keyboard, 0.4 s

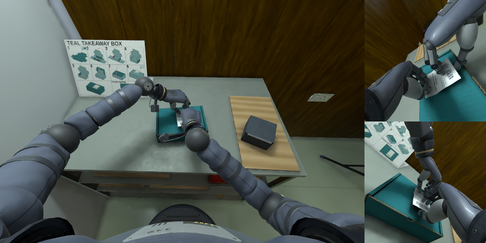R 13 533 381, -4 93 36, -9 -36 93, 22, tips 15 26 125, 21 63 126, 4 63 125, -12 64 122, -28 66 109. L -1 545 459, 21 98 5, -95 21 -23, 11, tips 16 -35 124, 21 -60 126, 4 -60 126, -13 -61 121, -28 -63 109. Base. Head 0 54. Camera 1437, 0 81 59, 100 0 0

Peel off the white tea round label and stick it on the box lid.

R> d9 r7 s18 i2 x4 thumb 1 3 0 L> z8
